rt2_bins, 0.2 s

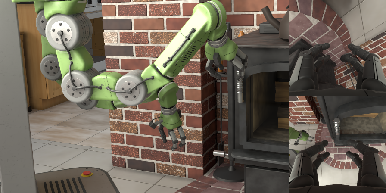R 555 -318 701, 47 48 -74, 71 -71 0, 49, tips 18 -32 146, 18 33 146, -18 32 147, -18 -32 146. L 482 37 366, 18 28 -94, -22 95 24, 46, tips 18 33 146, 18 -28 146, -18 -28 146, -18 28 146. Camera -112 -1678 991, 27 94 -23, 96 -28 -5

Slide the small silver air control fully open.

0 127 127 128 128 128 128 156 128 128 128 128 128 128 128 128 128 128 128 128 140 119 130 139 127 101 159 128 128 128 128 126 128 128 126 128 128 130 128
